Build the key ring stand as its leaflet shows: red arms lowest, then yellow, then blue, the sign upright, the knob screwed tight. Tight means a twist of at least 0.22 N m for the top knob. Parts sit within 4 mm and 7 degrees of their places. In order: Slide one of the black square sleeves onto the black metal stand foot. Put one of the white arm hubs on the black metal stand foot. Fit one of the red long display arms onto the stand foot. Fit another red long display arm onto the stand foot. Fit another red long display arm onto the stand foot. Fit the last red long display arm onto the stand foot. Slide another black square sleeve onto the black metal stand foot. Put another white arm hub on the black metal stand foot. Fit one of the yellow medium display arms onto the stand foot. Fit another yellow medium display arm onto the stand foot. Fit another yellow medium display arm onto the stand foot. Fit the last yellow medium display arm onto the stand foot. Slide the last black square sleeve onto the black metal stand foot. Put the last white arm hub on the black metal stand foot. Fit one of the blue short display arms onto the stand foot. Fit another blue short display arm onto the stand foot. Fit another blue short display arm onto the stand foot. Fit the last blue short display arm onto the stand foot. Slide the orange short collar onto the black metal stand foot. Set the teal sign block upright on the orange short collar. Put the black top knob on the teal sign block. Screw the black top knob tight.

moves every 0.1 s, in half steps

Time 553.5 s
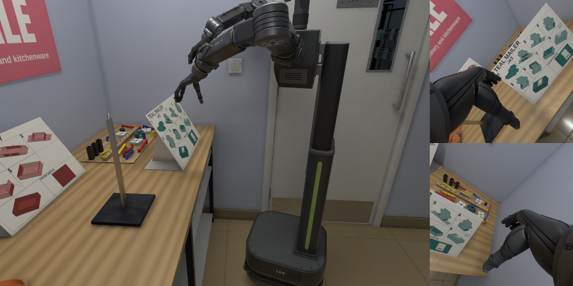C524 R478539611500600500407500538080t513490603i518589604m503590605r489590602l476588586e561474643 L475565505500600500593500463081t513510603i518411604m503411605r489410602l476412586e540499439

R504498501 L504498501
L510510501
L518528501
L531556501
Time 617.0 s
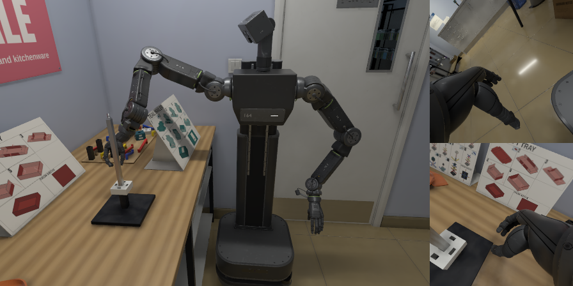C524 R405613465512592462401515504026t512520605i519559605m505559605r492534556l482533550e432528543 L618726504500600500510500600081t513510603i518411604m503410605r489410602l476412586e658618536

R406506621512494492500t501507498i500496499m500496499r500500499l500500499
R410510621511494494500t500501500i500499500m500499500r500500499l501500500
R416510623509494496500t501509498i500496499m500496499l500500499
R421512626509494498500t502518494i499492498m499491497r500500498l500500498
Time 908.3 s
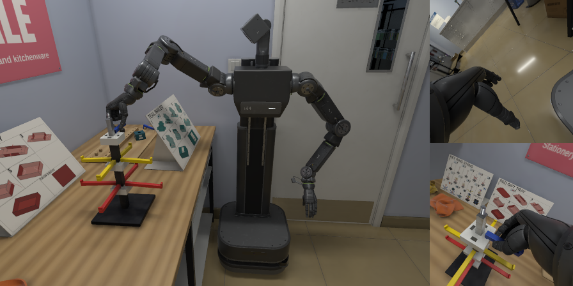C524 R419573449500592462400501502007t514528604i518548605m504547605r492534555l482533550e448519541 L622726534500600500509500600081t513510603i518411604m503410605r489410602l476412586e661618567

Rt499501500i499500500m500501500
Rt501500500i500499500m500499500
Rt500499500i500501500m500501500
Rt500499500i500501500m500501500
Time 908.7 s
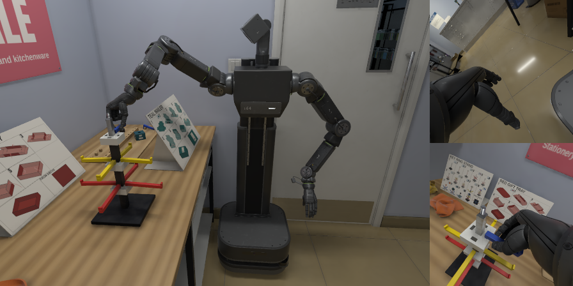C524 R419573449500592462400501502010t514526605i518549606m504548605r492534555l482533550e448519541 L622726534500600500509500600081t513510603i518411604m503410605r489410602l476412586e661618567

Rt500498500i500502500m500502500
R500496504t500498500i500503500m500503500
R500478510t500495500i500507500m500507500
R500458520500500502500t499497500i501507500m501507500
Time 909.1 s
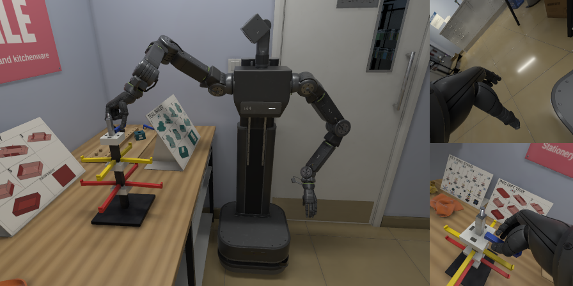C524 R419571450500592462400501502019t514522605i518554606m504553605r492534555l482533550e448518541 L622726534500600500509500600081t513510603i518411604m503410605r489410602l476412586e661618567

R498436532500500506500
R494426542500502512500i502502500
R484434550500502516500
R474452556502504518500
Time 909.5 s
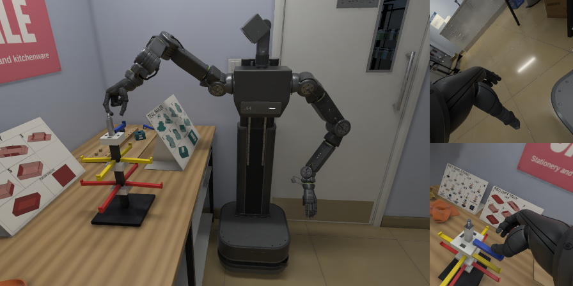C524 R418561456494592461400495503023t513521605i520557606m505557605r492534555l482533550e448515547 L622726534500600500509500600081t513510603i518411604m503410605r489410602l476412586e661618567

R458478568504506520500
R442502578504508520500
R430528590506508518500
R422546598508508516500e476512568
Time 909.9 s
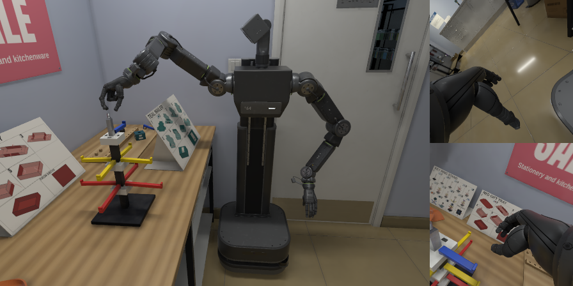C524 R408562469483592464401484506023t513521605i520557606m505557605r492534555l482533550e445515557 L622726534500600500509500600081t513510603i518411604m503410605r489410602l476412586e661618567

R418560602508508514500e478514566
R420566606508508512500
R422570606508508510500
R424574608510510508500
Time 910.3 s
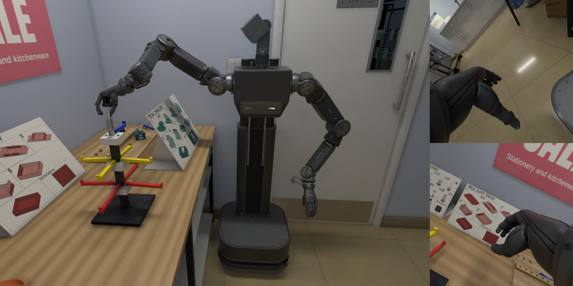C524 R395572485476592469403478509023t513521605i520557606m505557605r492534555l482533550e441518568 L622726534500600500509500600081t513510603i518411604m503410605r489410602l476412586e661618567

R426574610510510506500e480530562
R426574610510508506500
R430572612510508504500
R430572614510508504500
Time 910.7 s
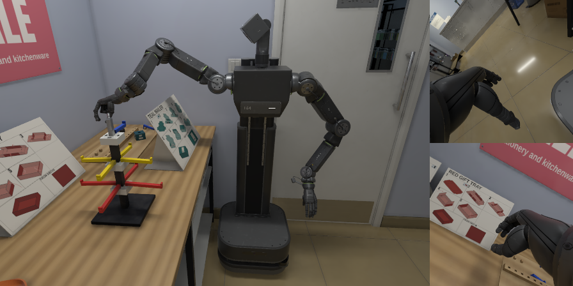C524 R383584503472593474404475512023t513521605i520557606m505557605r492534555l482533550e439521578 L622726534500600500509500600081t513510603i518411604m503410605r489410602l476412586e661618567

R432568616508508502500
R434566620508508502500
R436564622510508500500
R438562624510508500500
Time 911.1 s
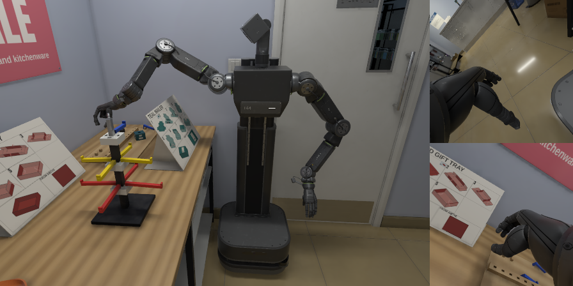C524 R373595522471593480405474515023t513521605i520557606m505557605r492534555l482533550e439522584 L622726534500600500509500600081t513510603i518411604m503410605r489410602l476412586e661618567

R440558624510508500500
R440558626510508500500
R442556628510508498500
R444554628510508496500
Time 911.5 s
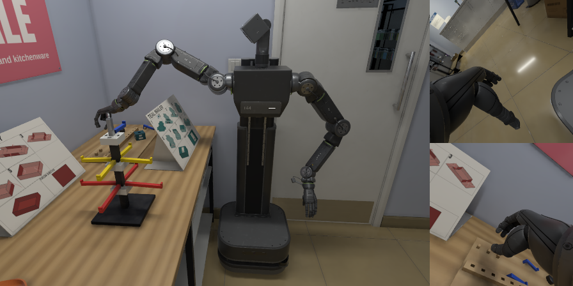C524 R363605543471595485405474517023t513521605i520557606m505557605r492534555l482533550e440524588 L622726534500600500509500600081t513510603i518411604m503410605r489410602l476412586e661618567

R446550630510508496500
R448548632510506496500
R448546632510506496500
R450544634510506494500
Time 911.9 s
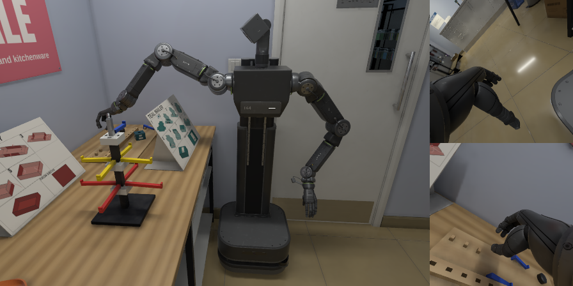C524 R355613564474596491405476519023t513521605i520557606m505557605r492534555l482533550e439527591 L622726534500600500509500600081t513510603i518411604m503410605r489410602l476412586e661618567

R450542634510506492500
R452540634510506490500
R454538632512506490500
R456534628512506488500
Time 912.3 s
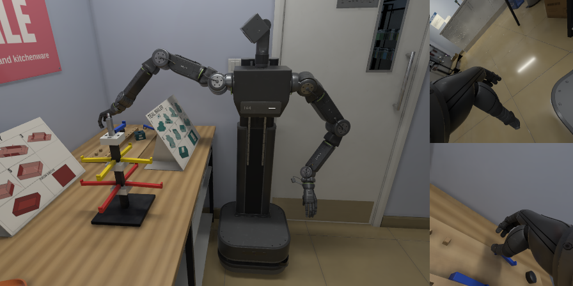C524 R347620586479598496404480521023t513521605i520557606m505557605r492534555l482533550e436532590 L622726534500600500509500600081t513510603i518411604m503410605r489410602l476412586e661618567

R460528614510504488500
R466524598510502488500
R474520576508502490500
R482516556508502490500
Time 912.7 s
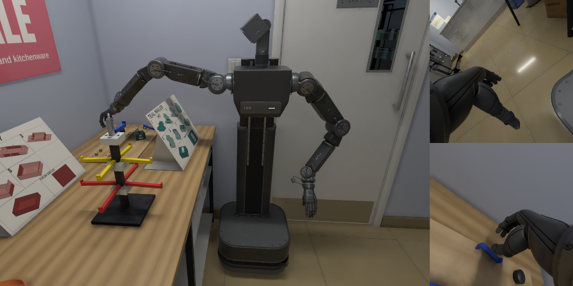C524 R342625601486599501403487521023t513521605i520557606m505557605r492534555l482533550e431541582 L621726534500600500509500600081t513510603i518411604m503410605r489410602l476412586e661618567

R490508534
hold
hold
R502500502
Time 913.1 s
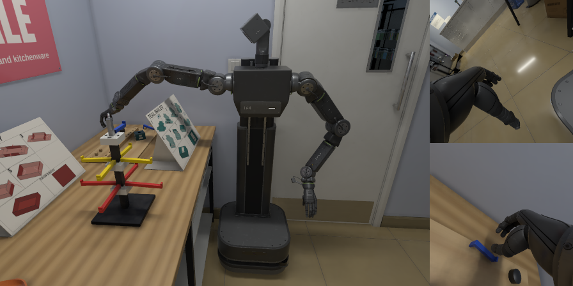C524 R342625605489599503403488521023t513521605i520557606m505557605r492534555l482533550e430546579 L622726534500600500509500600081t513510603i518411604m503410605r489410602l476412586e661618567

hold
hold
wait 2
R502498496
hold
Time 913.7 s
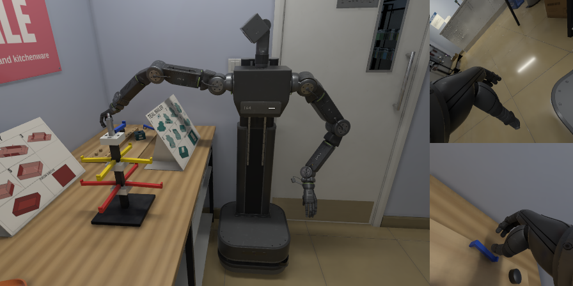C524 R342626604489599503403488522023t513521605i520557606m505557605r492534555l482533550e429546579 L622726534500600500509500600081t513510603i518411604m503410605r489410602l476412586e661618567

hold
hold
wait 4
R504518498
R508540498
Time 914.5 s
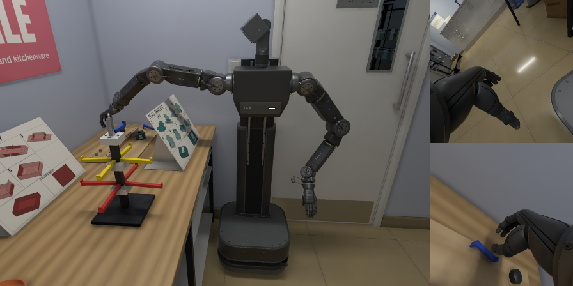C524 R342626604489599503403488522023t513521605i520557606m505557605r492534555l482533550e429547579 L622726534500600500509500600081t513510603i518411604m503410605r489410602l476412586e661618567

R508560498
R508568500
R506564500
R504552500
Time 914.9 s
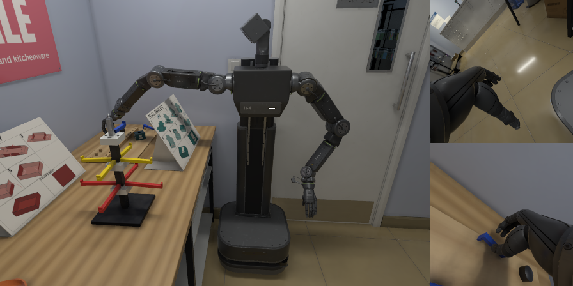C524 R343636604489599503403489522023t513521605i520557606m505557605r492534555l482533550e429553581 L621726534500600500509500600081t513510603i518411604m503410605r489410602l476412586e661618567

R502532498
hold
R502506498
hold
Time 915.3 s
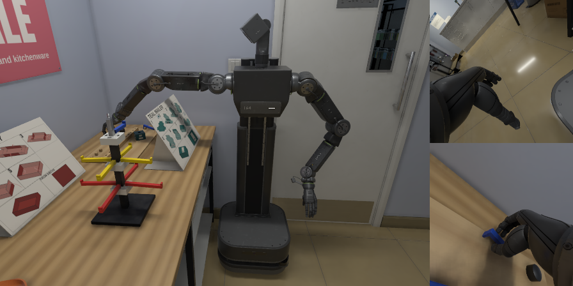C524 R343641604489599503403488522023t513521605i520557606m505557605r492534555l482533550e428557581 L622726534500600500509500600081t513510603i518411604m503410605r489410602l476412586e661618567

hold
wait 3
R502498502
hold
R504498502
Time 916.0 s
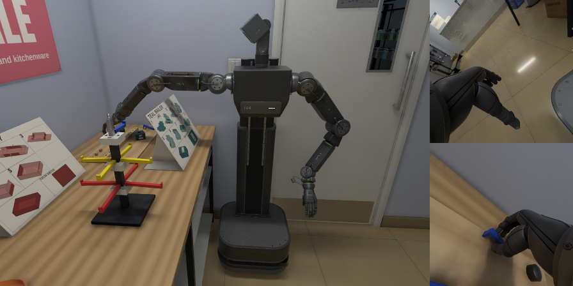C524 R343641604489599503403488522023t513521605i520557606m505557605r492534555l482533550e428557581 L622726534500600500509500600081t513510603i518411604m503410605r489410602l476412586e661618567

hold
hold
hold
hold
Rt500507500i498495500m498494500
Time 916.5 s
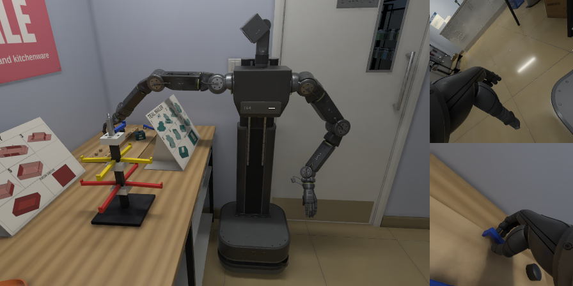C524 R343641604489599503403488522023t513521605i520557606m505557605r492534555l482533550e428557581 L622726534500600500509500600081t513510603i518411604m503410605r489410602l476412586e661618567

Rt501508500i498492500m498491500
Ri498492500m499492500
hold
Rt500503499i499497499m500496499
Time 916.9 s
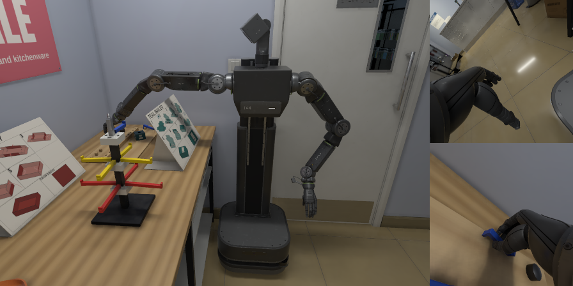C524 R343641604489599503403488522010t513527605i518550606m503550606r492534555l482533550e428557581 L622726534500600500509500600081t513510603i518411604m503410605r489410602l476412586e661618567

Rt500506499i499496499m500495498
Rt500508498i499495498m500494497
Rt500510498i500493498m501494497
Rt500511497i500493497
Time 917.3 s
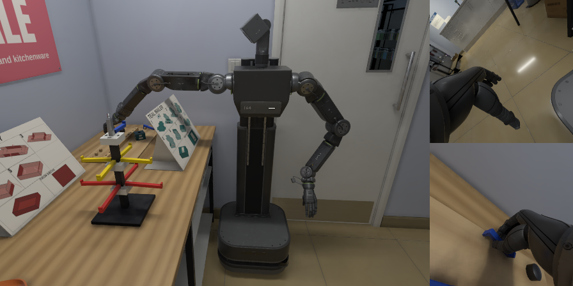C524 R343641604489599503403488522008t513528605i517548606m503548605r492534555l482533550e428557581 L622726534500600500509500600081t513510603i518411604m503410605r489410602l476412586e661618567

Rt500513496i500493497
hold
hold
R502478500
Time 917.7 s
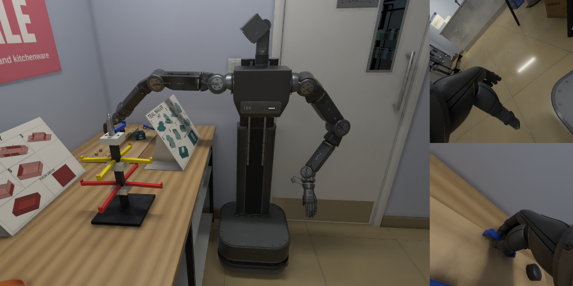C524 R343641604489599503403488522007t514528605i518548605m504548605r492534555l482533550e428557581 L622726534500600500509500600081t513510603i518411604m503410605r489410602l476412586e661618567

R502462500
R502450496498498502500
R504450488498494502500
R506454470498490504500
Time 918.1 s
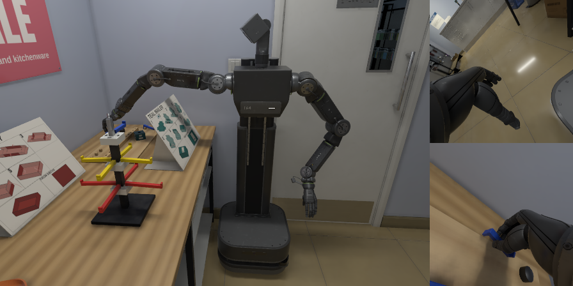C524 R343634603488599502403488520007t514528605i518548605m504548605r492534555l482533550e429551582 L622726534500600500509500600081t513510603i518411604m503410605r489410602l476412586e661618567

R510460450498484504500
R518466420498478506500
R526472398500472506500
R536476380500468506500e522464554
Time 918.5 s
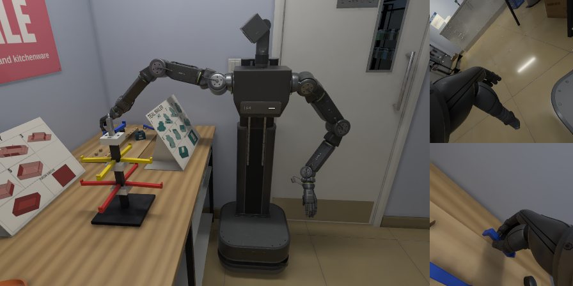C524 R345629590484599500402484509007t514528605i518548605m504548605r492534555l482533550e432543588 L622726534500600500509500600081t513510603i518411604m503410605r489410602l476412586e661618567

R542478370502468506500e518472538
R548480366504468504500e514476522
R554480364504468504500e510480514
R560478368506468504500
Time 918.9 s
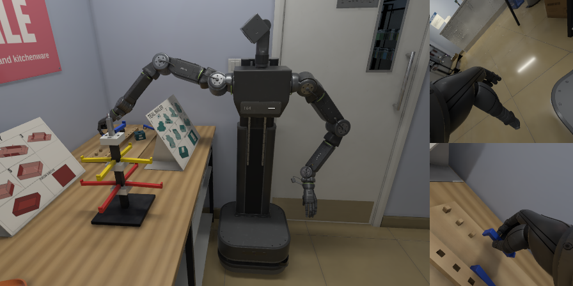C524 R352626569482598500402482491007t514528605i518548605m504548605r492534555l482533550e435539593 L622726534500600500509500600081t513510603i518411604m503410605r489410602l476412586e661618567

R566476370506468504500
R572472374506470502500
R576468378506470502500
R578460382506470500500
